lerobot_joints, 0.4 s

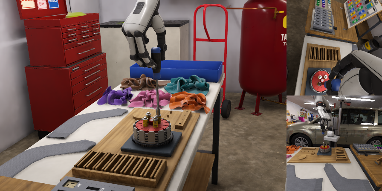R joints -8 22 68 -16 102 -101, 616 127 305, -9 -34 -94, 21 91 -35, 26, tips 21 43 176, 34 91 178, 8 90 177, -14 57 85, -30 57 77. Torso joints 453. Base. Camera 11 933 506, 61 -74 -30, -78 -63 -4
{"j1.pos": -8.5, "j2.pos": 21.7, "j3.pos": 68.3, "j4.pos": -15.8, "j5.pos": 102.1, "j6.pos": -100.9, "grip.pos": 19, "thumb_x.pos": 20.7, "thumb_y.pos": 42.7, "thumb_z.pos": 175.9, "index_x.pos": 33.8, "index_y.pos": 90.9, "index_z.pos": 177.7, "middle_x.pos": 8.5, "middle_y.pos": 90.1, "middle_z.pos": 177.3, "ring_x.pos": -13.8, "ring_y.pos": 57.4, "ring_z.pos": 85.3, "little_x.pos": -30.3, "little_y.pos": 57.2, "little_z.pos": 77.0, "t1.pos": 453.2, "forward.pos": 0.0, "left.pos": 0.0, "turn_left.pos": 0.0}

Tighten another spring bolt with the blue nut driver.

{"j1.pos": -9.0, "j2.pos": 15.5, "j3.pos": 76.7, "j4.pos": -17.0, "j5.pos": 86.0, "j6.pos": -54.4, "grip.pos": 9, "thumb_x.pos": 23.0, "thumb_y.pos": 58.8, "thumb_z.pos": 171.4, "index_x.pos": 31.9, "index_y.pos": 81.4, "index_z.pos": 174.9, "middle_x.pos": 8.2, "middle_y.pos": 83.2, "middle_z.pos": 174.9, "ring_x.pos": -13.8, "ring_y.pos": 58.6, "ring_z.pos": 80.7, "little_x.pos": -30.4, "little_y.pos": 58.5, "little_z.pos": 73.5, "t1.pos": 453.2, "forward.pos": 0.0, "left.pos": -0.1, "turn_left.pos": 0.0}
